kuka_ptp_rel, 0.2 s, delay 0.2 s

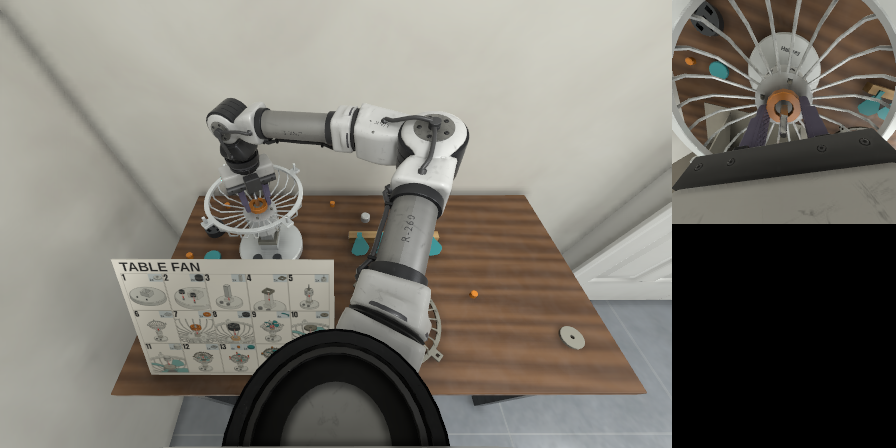R joints 28 101 -94 102 -80 84 44, 704 198 205, 0 0 -100, 48 -88 0, 42. Torso joints 673. Base. Head 0 52. Camera 245 0 698, 62 0 -78, 0 -100 0

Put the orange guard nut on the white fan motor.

PTP_REL {A1 -0.08, A2 1.04, A3 -0.77, A4 0.12, A5 0.73, A6 -0.95, A7 23.36}
GRIP(32.9)
